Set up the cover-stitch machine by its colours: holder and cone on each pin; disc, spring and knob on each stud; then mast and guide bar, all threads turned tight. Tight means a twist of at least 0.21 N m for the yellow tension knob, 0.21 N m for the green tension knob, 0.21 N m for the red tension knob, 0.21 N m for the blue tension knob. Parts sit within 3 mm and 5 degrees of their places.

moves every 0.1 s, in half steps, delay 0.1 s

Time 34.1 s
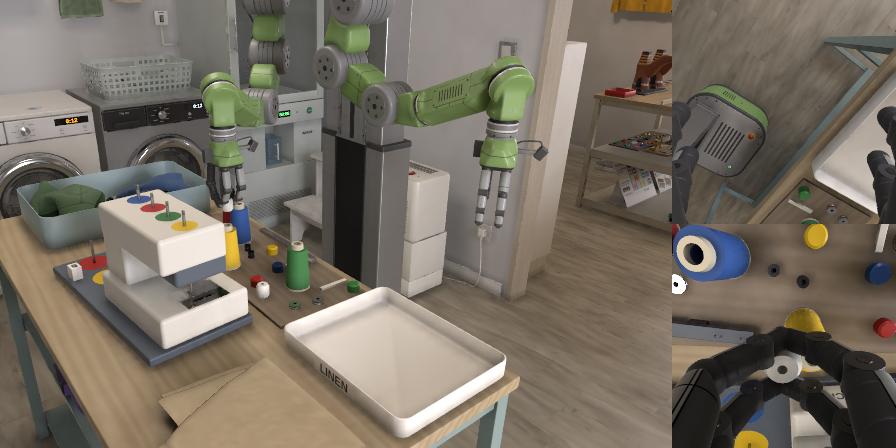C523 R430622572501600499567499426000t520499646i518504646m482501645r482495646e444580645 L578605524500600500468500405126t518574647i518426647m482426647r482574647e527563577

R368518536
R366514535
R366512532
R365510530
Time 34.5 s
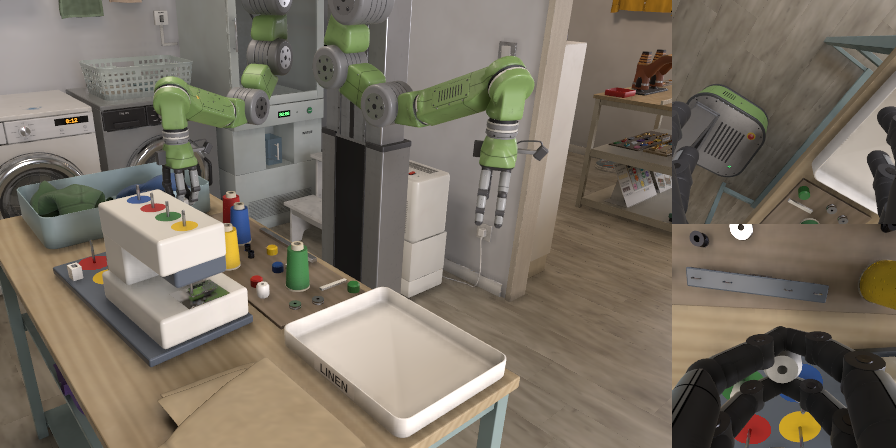C523 R397626580501600500567499425000t520499646i518504646m482501645r482495646e433579645 L578605523500600500468500405126t518574647i518426647m482426647r482574647e527563577

R365508530
R365506530
R369504528
R375504527
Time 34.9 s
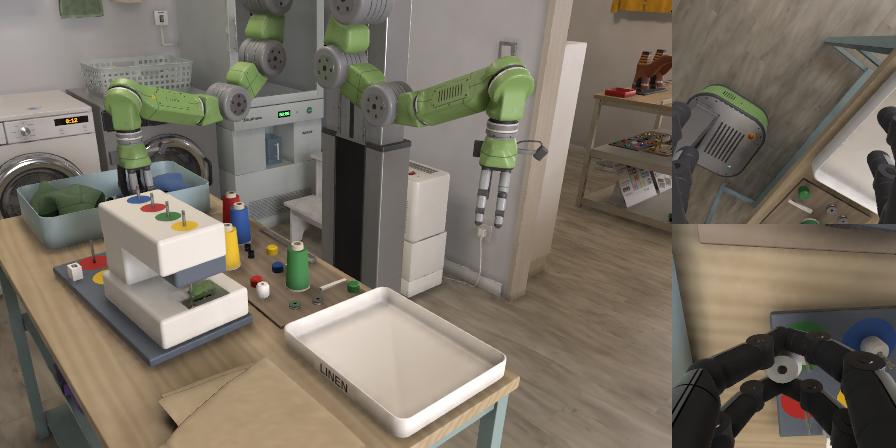C523 R372628585501600500567499425000t520499646i518504646m482501645r482495646e422576642 L578605523500600500468500405126t518574647i518426647m482426647r482574647e527563577

R396502523
R426500516
R457500510t499508495i500486493m500488493r500514493
Rt499512494i500482491m500484491r500518491
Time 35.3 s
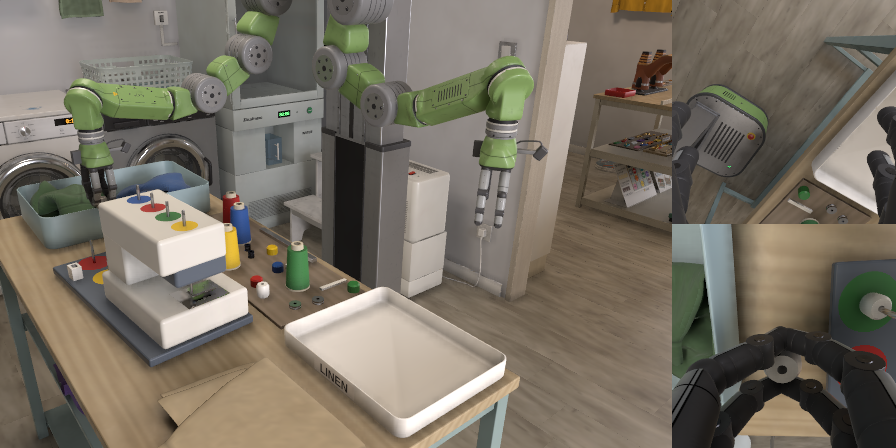C523 R348629589501600500567499426000t520499646i518504646m482501645r482495646e407569638 L577605523500600500468500405126t518574647i518426647m482426647r482574647e527563577

R498498503
Ri500482490
Ri500481490
Rm500483491 B501501505
